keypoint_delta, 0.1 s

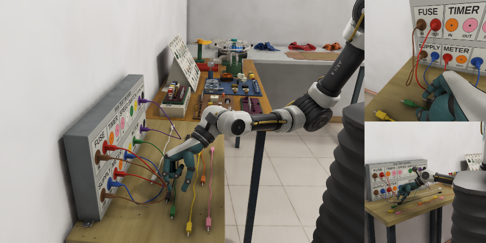R -13 486 641, -4 77 -63, -100 0 7, 11, tips 15 28 124, 15 66 126, 6 43 74, -10 40 66, -21 39 60. Base. Camera 532, 0 42 91, 100 0 0

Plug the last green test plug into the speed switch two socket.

R495506483496501500505501500t500500500i500500500m500500500r500500500l500500500 B500500500
